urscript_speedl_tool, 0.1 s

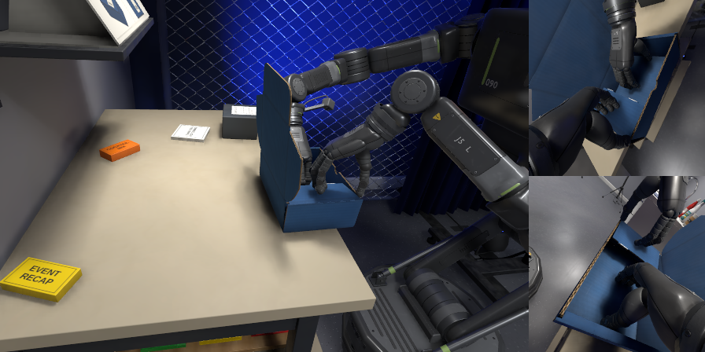R 112 417 694, 3 100 -1, 17 -1 -98, 79, tips 16 -2 125, 21 90 126, 5 94 125, -12 95 121, -27 96 106. L 182 345 567, 6 99 -14, 94 -11 -33, 58, tips 15 -10 125, 21 -82 125, 4 -84 125, -13 -84 122, -27 -85 109. Base. Camera 1234, 4 50 86, 100 -8 0

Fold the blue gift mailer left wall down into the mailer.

speedl(in_tool([0.000, 0.000, 0.000, 0.00, 0.00, 0.00]), a=5) # right
rq_move(84) # right
set_thumb([0.000, 0.000, 0.000]) # right
set_index([0.000, 0.000, 0.000]) # right
set_middle([0.000, 0.000, 0.000]) # right
set_ring([0.000, 0.000, 0.000]) # right
set_little([0.000, 0.000, 0.000]) # right
speedl(in_tool([-0.028, -0.016, 0.012, 0.12, 0.00, 0.69]), a=5) # left
rq_move(220) # left
set_thumb([0.005, -0.067, -0.031]) # left
set_index([0.000, 0.050, -0.016]) # left
set_middle([0.000, 0.040, -0.008]) # left
set_ring([0.000, 0.010, 0.000]) # left
set_little([0.000, 0.000, 0.000]) # left
set_base([0.000, 0.000, 0.00])
